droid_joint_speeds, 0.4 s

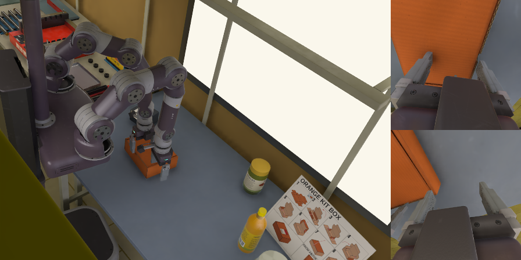R joints -3 45 26 113 0 -5 9, 351 -173 122, 1 0 -100, -10 -100 0, 94. L joints -30 43 48 78 -3 9 -55, 369 11 82, 3 -1 -100, -100 -3 -3, 94. Torso joints 769. Base. Camera -299 -1107 1358, 49 58 -65, 84 -52 17

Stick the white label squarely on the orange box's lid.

[0.00, -0.01, 0.01, 0.01, 0.01, -0.01, 0.00, 0.00, 0.30, -0.43, 0.14, 0.34, -0.08, -0.24, -0.07, 0.00, 0.000, 0.000, 0.000, 0.000]
